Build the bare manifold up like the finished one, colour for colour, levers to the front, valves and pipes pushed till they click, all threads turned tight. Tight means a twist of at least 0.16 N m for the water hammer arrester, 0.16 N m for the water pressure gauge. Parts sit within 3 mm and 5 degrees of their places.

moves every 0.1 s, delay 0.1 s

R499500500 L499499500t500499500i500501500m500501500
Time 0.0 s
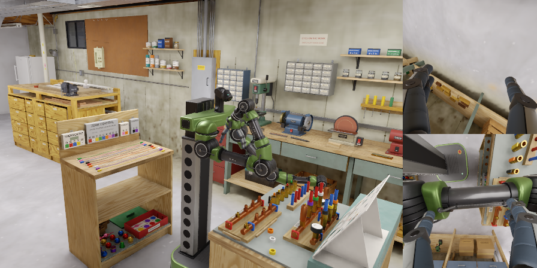C515 R546623667500600500584500446126t500425646i512574647m488574647e587646639 L727771749547588490427545551126t500575645i512426647m488426647e630708768

R495500495500504500500 L502492496500498499500t500491500i500509500m500509500
R489500488500510500500 L506481491499494497500t500488500i500512500m500512500
R483500481500517500500 L512469480497489494500t500489500i500511500m500511500
R478500476500520500500 L517460470496482491500t500489500i500511500m500511500
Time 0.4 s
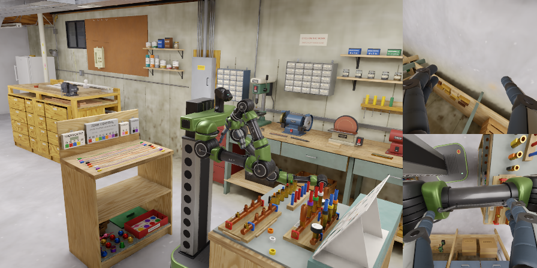C515 R544623665500600500580500441126t500425646i512574647m488574647e585646636 L728767748549587491426547548113t500566646i512436647m488436647e630708768

R476500476500522500500 L520455462494478490500t500489500i500511500m500511500
R474500477500522500500 L520453458493475489500t500489500i500511500m500511500
R473499480500523500500 L516452456492474490500t500489500i500511500m500511500
R472499482500522500500 L512451455491473491500t500489500i500511500m500511500
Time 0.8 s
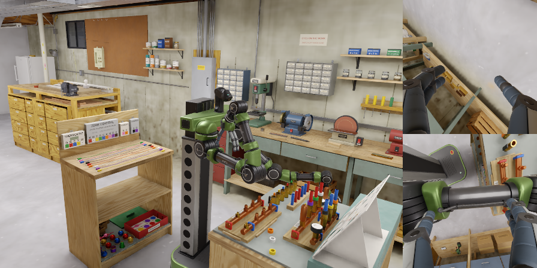C515 R536623657500600500562501422126t500425646i512574647m488574647e569646619 L735752734560580499422558524088t500553646i512448647m488448647e634703762

R470499484500522500500 L507450454490473493500t500489500i500511500m500511500
R469500485500522500500 L502450453490473494500t500490500
R468500488500523500500 L497451452489473495500t500498500i500503500m500503500
R468500490500523500500 L492452452489473496500t500492499i500507499m500507499
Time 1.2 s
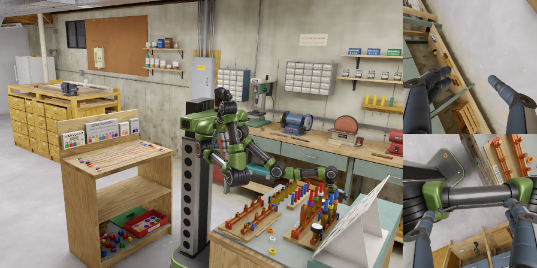C515 R525623651500600501539501408126t500425646i512574647m488574647e546646605 L737735718565575511425566491065t500541646i512459647m488459647e637695752

R468499493499522500500 L488453453488474497500t500500499i500501500m500501500
R467499495499522500500 L483454454488474499500
R467499497499522500500 L479455454488475501500t500503500
R466500499500522500500 L475457454488475502500
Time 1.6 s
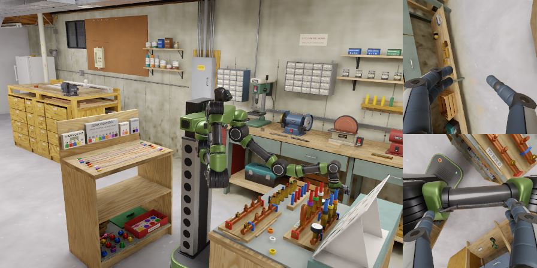C515 R514623649500600500513500401126t500425646i512574647m488574647e522646598 L732719701561576521435564460062t500540645i512461647m488461647e638687743

R468500501500521500500 L471458455488476503500
R470500503500520500500 L468460456488477504500
R479499504500515500500 L466461458489478506500
R488499504 L464463458489479507500
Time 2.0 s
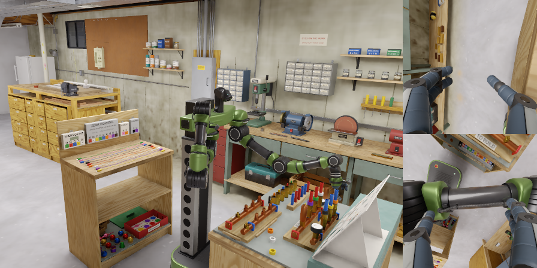C515 R503623649501600500487500401126t500425646i512574647m488574647e497646598 L721704686551582526447554434063t500541645i512461647m488461647e637679734

L462464459489480508500
L461465460490481508500
L459464462490482509500
L457464463491483509500
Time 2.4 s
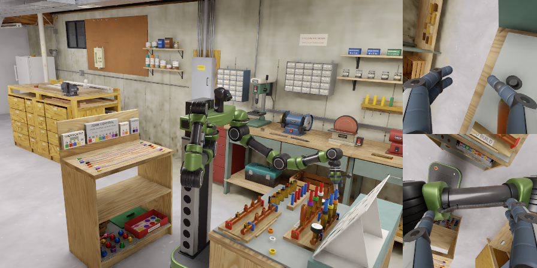C515 R502623649500600500483500401126t500425646i512574647m488574647e491646599 L707692671536589526461540417063t500541645i512461647m488461647e635671726

L456465465491483510500
L455465466492484510500
L454466467492484511500
L453466468493485512500
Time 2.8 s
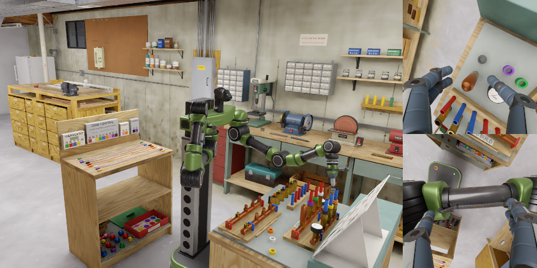C515 R501623649500600500483500401126t500425646i512574647m488574647e491646599 L691680659520595523475528407063t500541645i512461647m488461647e632663719

L456474471493487511500
L463487477495489510500
L474509485496493507500
L487530494498496504500
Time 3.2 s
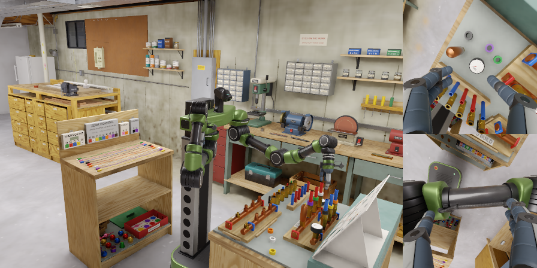C515 R501623649500600500483500401126t500425646i512574647m488574647e491646599 L676673649504598518487519403063t500541645i512461647m488461647e628658714

L495543499
L499544501
L499534502
L499520502
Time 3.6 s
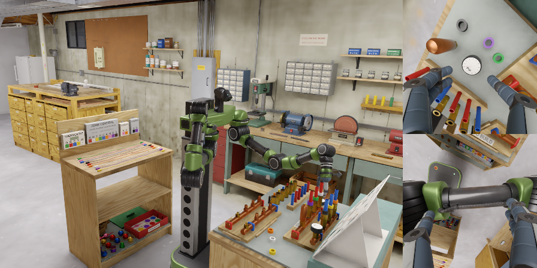C515 R502623649500600500483500401126t500425646i512574647m488574647e491646599 L674686648502598518488518402063t500541645i512461647m488461647e626667715

hold
L500502501
hold
hold
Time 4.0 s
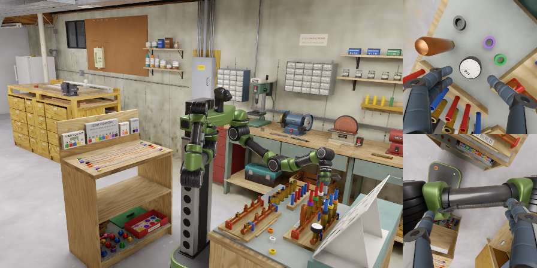C515 R501623649500600500483500401126t500425646i512574647m488574647e491646599 L673690648502598517488518402063t500541645i512461647m488461647e625670716

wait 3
L499499502
R499499503 L499498503
hold
L499498503
R499499502
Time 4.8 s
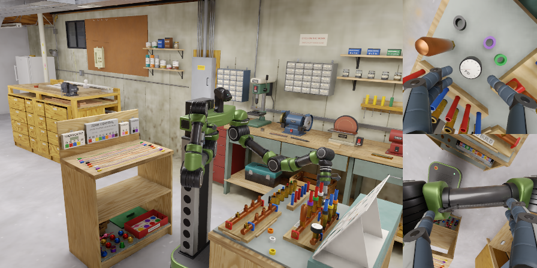C515 R501623649500600500483501401126t500425646i512574647m488574647e491646599 L673690648502598517488518402063t500541645i512461647m488461647e625670716

hold
hold
L502520503t500495500i500505500m500505500
L503537504
L503537505t500495500i500505500m500505500
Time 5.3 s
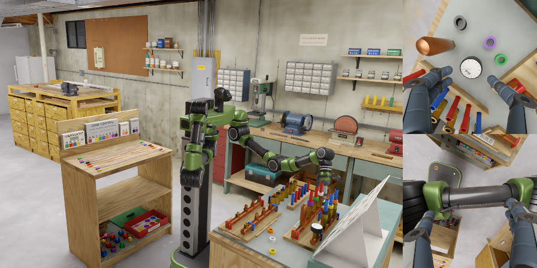C515 R501623649500600500483500401126t500425646i512574647m488574647e491646599 L674691648502598517488517402062t500540645i512461647m488461647e625671716

L502520503t500495500i500505500m500505500
Lt500495500i500505500m500505500
Lt500495500i500505500m500505500
Lt500495500i500506500m500506500
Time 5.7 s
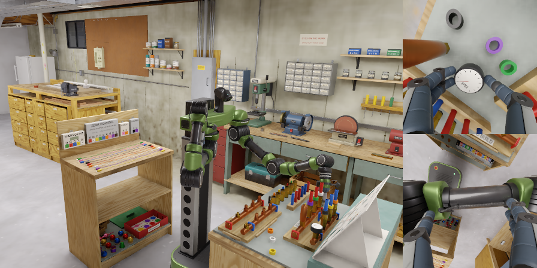C515 R501623649500600500483500401126t500425646i512574647m488574647e491646599 L675701649502598517488518402050t500534645i512467647m488467647e625676718

Lt500501500i500506500m500501500
Lt500495499i500505499m500505499
L499498501t500488497i500508498m500509498
L499492501t500481495i500511497m500513497
L499486501
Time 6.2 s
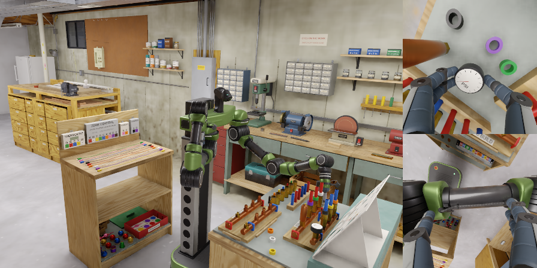C515 R501623649500600500483500401126t500425646i512574647m488574647e491646599 L675701649502598517488518402045t500533645i512471647m488470647e624676718

L500484502i500513497m500513497
L499487502
L500492502
hold
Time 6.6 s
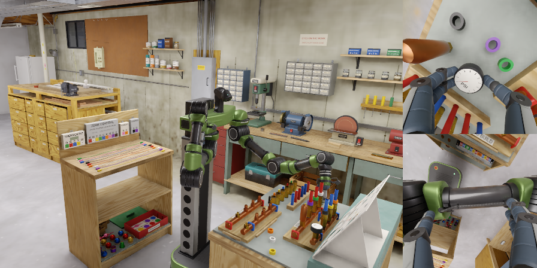C515 R501623649500600500483501401126t500425646i512574647m488574647e491646599 L674696649502598517488518402043t500531645i512470647m488470647e625674718

hold
hold
L499498501
R499496502 L499496501
R499492502e503494500 L499491501e500492499
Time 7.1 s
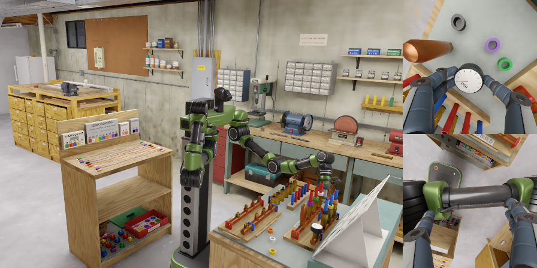C515 R501623649500600500483500401126t500425646i512574647m488574647e491646599 L675696649502598517488518402043t500531645i512471647m488470647e625673717

R500485502e503487500 L499485502e500485500
R500479502e504481500 L499478502e500478500
R499473502e504476499 L499473502e500474499
R499471502e503474499 L500471502e501473499
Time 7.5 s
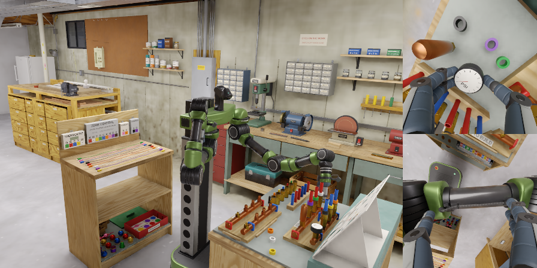C515 R501619649500600500483501401126t500425646i512574647m488574647e491641599 L674691649502598517488517402043t500531645i512471647m488470647e625670717

R499472501e503475499 L500472501e501473499
R500476501e503478500 L500475501e500475499
R500478501e503481500 L499478501e500477499
R500480502e503483500 L499480502e499479500
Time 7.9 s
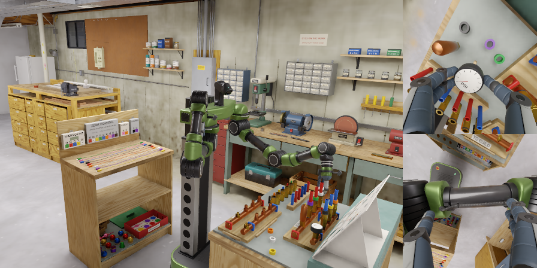C515 R501609649500600500483500401126t500425646i512574647m488574647e491632599 L675682649502598517488517402043t500531645i512471647m488470647e625661717

R499478502e503480500 L499477502e499477500
R499477502e503480500 L499476502e500476500
R499476502e503479500 L500475502e500475499
R499477502e503479500 L500476502e500476499
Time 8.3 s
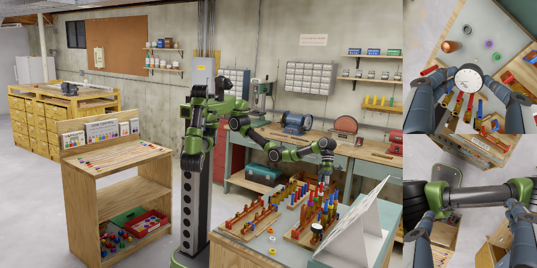C515 R501602649500600500483500401126t500425646i512574647m488574647e491625599 L674674649502598517488517402043t500531645i512471647m488470647e625653717

R499478502e503481500 L500478501e500477499
R499480502e503482500 L499480501e499479500
R500479502e504482500 L499479501e499478500
R500479502e504481500 L499478502e499477500
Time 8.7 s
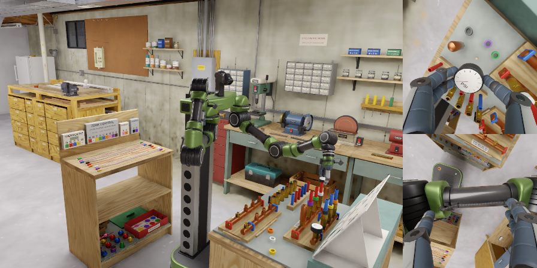C515 R501594649500600500483501401126t500425646i512574647m488574647e490617599 L675667649502598517488517402043t500531645i512471647m488470647e625646717

R500476502e504479500 L499475502e500475500
R499477502e503479500 L500476502e500475500
R499476502e503478500 L500476502e500475499
R499477502e503479500 L500476502e500476499
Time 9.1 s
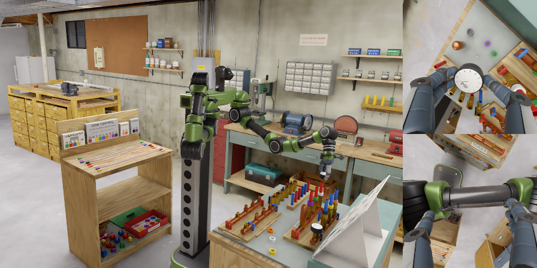C515 R501587649500600500483501401126t500425646i512574647m488574647e491609599 L674659649502598517488517402043t500531645i512471647m488470647e625638717

R499478502e503480500 L499478502e500477499
R499478502e503481500 L499478501e499477499
R499479502e503481500 L499478501e499477500
R499478502e504481500 L499477501e500476499
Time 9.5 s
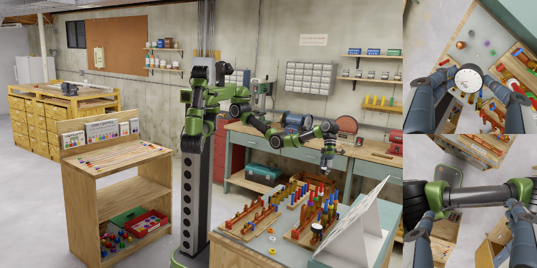C515 R501579649500600500483500401126t500425646i512574647m488574647e490602599 L675651649502598517488518402043t500531645i512471647m488470647e625630717

R500479502e504482500 L499478502e500477500
R500482502e504485500 L499482502e499479500
R500488502e504491500 L500488502e499484501
L500494502
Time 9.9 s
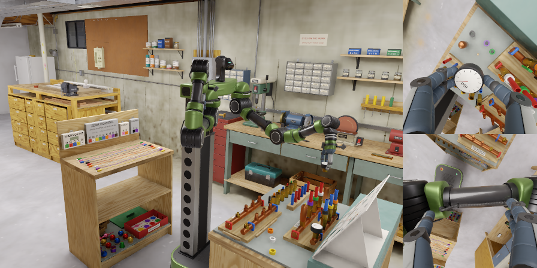C515 R501572649500600500483501401126t500425646i512574647m488574647e491595599 L674644649502598517488517402043t500531645i512471647m488470647e625623717

R499498502
hold
hold
hold
hold
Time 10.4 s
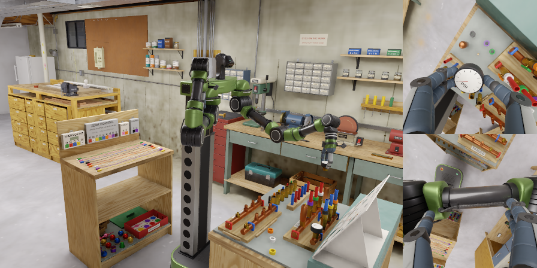C515 R501571649500600500483501401126t500425646i512574647m488574647e491594599 L675643649502598517488518402043t500531645i512471647m488470647e625621717

R499497502e504499500 L499496502e500496499
R499492502e504495500 L499492502e500491499
R499486502e504489500 L499486502e500485499
R499480502e504482500 L499479502e500479499
R499475503e504477499 L499474502e500475499
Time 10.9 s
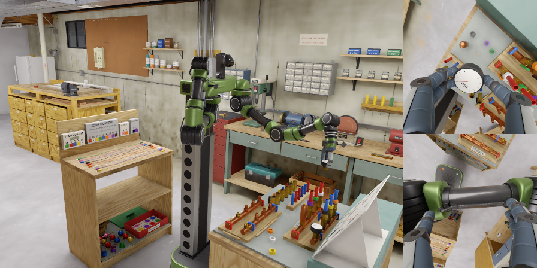C515 R501569649500600500483501401126t500425646i512574647m488574647e491591599 L675641649502598517488518402043t500531645i512471647m488470647e625619717

R499470503e504473499 L499469502e501471498
R500470502e504472499 L500469502e501470498
R500473502e504476499 L500473502e500472499
R500476502e504478500 L500475502e500474499
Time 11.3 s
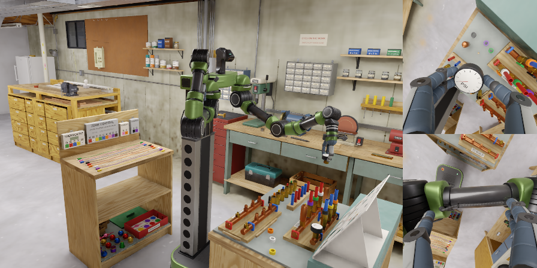C515 R501559649500600500483500401126t500425646i512574647m488574647e490582599 L674631649502598517488517402043t500531645i512471647m488470647e625611717

R499477502e503479500 L499477501e500475499
R499477502e503479500 L499476501e500476499
R499478502e503481500 L499478502e500477499
R499478502e504481500 L499478502e500477499
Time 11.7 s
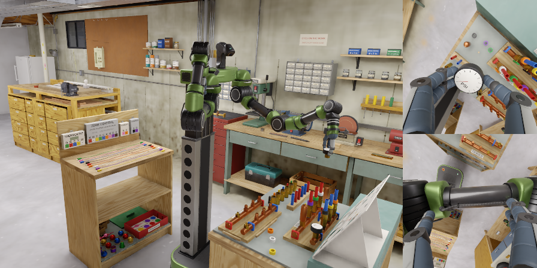C515 R501551649500600500483500401126t500425646i512574647m488574647e490574599 L675623649502598517488517402043t500531645i512471647m488470647e625602717

R499479502e504482500 L499479502e500478500
R499478502e504481500 L499478502e500477499
R499480502e504482500 L499479502e500477500
R499477502e504479500 L499476502t500484496i500514496m500514496e500475499
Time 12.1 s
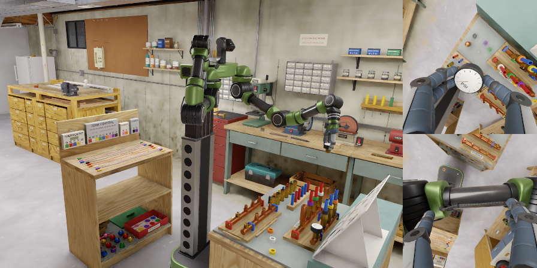C515 R501544649500600500483501401126t500425646i512574647m488574647e490567599 L674616649502598517488517402043t500531645i512471647m488470647e625595717

R499477503e504479500 L500476502e500475499
R499478503e504480500 L500477502e500476499
R499479503e504482500 L499479502e500477500
R500477502e504479500 L499476502e500475499
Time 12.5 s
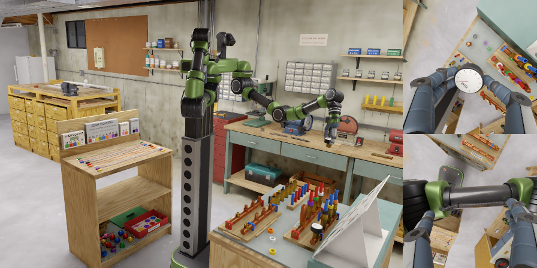C515 R501536649500600500483500401126t500425646i512574647m488574647e490559599 L675608649502598517488518402043t500531645i512471647m488471646e625588717

R500477502e504479500 L499476502e500475499
R499477502e504480500 L499476502e500476499
R499479502e504481500 L499479502e500477500
R499477502e504479500 L499477502e500476499
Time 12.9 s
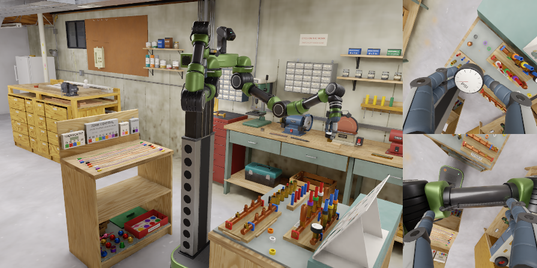C515 R501529649500600500483500401126t500425646i512574647m488574647e490551599 L675601649502598517488517402043t500531645i512471647m488471646e625580717

R499477502e504480500 L500477502e500476499
R499479503e504482500 L500478502e500477499
R499483503e504486500 L500482502e499480500
R499488503e504491500 L499487502e499483501
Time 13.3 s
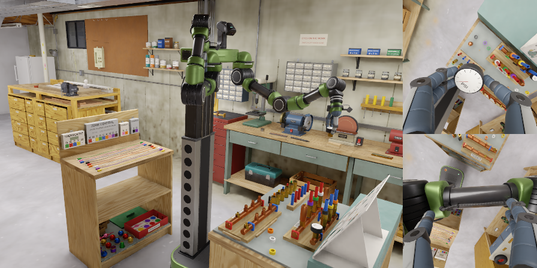C515 R501521649500600500483501401126t500425646i512574647m488574647e490544599 L675593649502598517488517402043t500531645i512471647m488471646e625573717

Le498489501
hold
R500499502
hold
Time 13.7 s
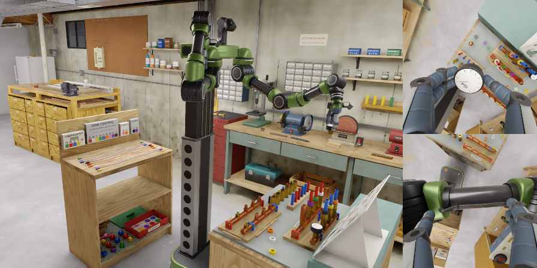C515 R501518649500600500483501401126t500425646i512574647m488574647e490541600 L674591649502598517488518402043t500531645i512471647m488471646e625569717

hold
hold
B500499500
B502494498
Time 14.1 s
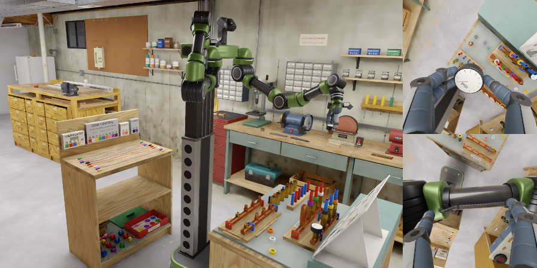C515 R502518649500600500483501401126t500425646i512574647m488574647e491541599 L675591649502598517488518402043t500531645i512471647m488471646e625569717

B504485496
L498499500500500499500 B506475493
B508466491
B510458488
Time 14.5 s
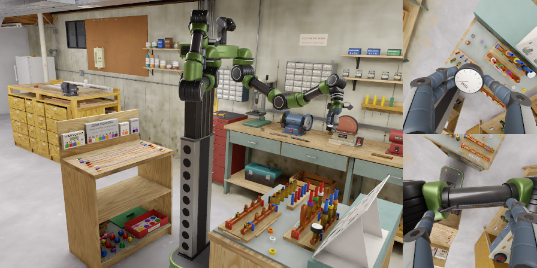C515 R499518645500600500482500402126t500425646i512574647m488574647e487541595 L672590642502599517487517402043t500531645i512471647m488471646e623569711

B512452486
B513448485
B514445485
L500498504 B514444484
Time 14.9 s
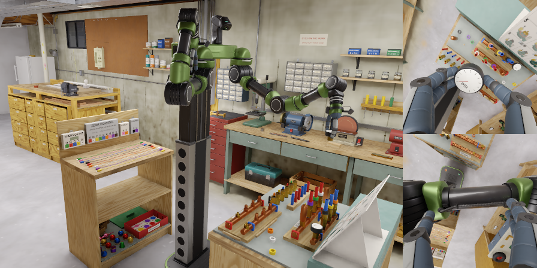C515 R486518623501600501478501403126t500425646i512574647m488574647e475541577 L659591614504598517483518403043t500531645i512471647m488471646e615569689

B513445484
B512447485
R499499504 B512451487
B511457488
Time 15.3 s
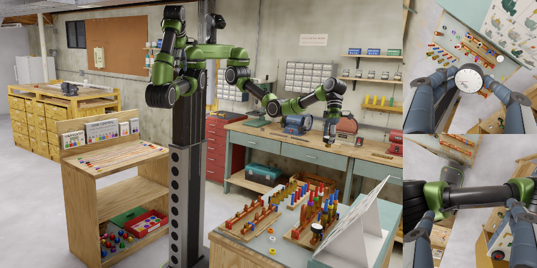C515 R473518603501600500473501404126t500425646i512574647m488574647e459541557 L645591586504598517479518404043t500531645i512471647m488471646e604569662

B509464489
B507472492
B505482495
B502492498
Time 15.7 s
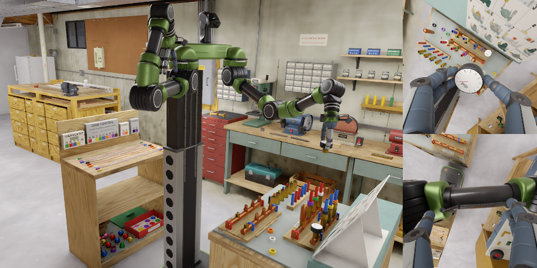C515 R464518590501600501471501404126t500425646i512574647m488574647e448540544 L636591568505598517476518405043t500531645i512471647m488471646e596569645

hold
hold
hold
hold
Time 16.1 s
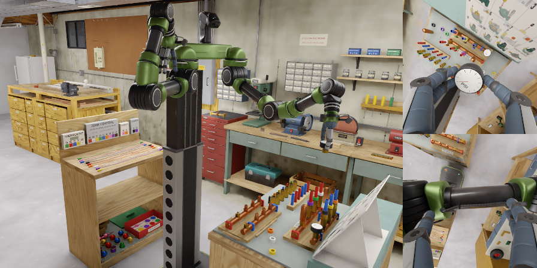C515 R464518592500600500470500404126t500425646i512574647m488574647e447540542 L636590569505598517476517404043t500531645i512471647m488471646e595570643

hold
hold
hold
hold
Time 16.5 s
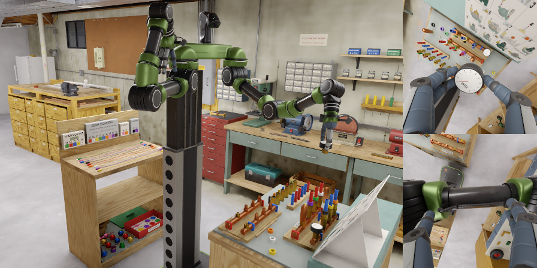C515 R463518590501600501470501404126t500425646i512574647m488574647e447541543 L635591567505598517476518405043t500531645i512471647m488471646e595569642

hold
hold
hold
L489509501
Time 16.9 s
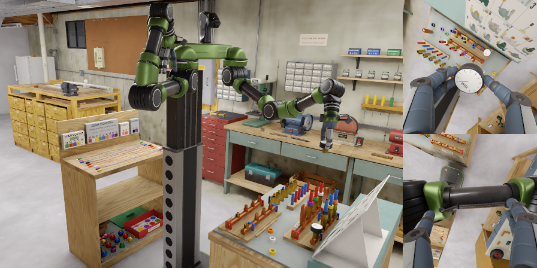C515 R464518591500600500470500404126t500425646i512574647m488574647e447541542 L636590568505598517476517405043t500531645i512471647m488471646e595569642

L478520501500499500500
L465533501
L459539502500498500500
L454544503500498500500
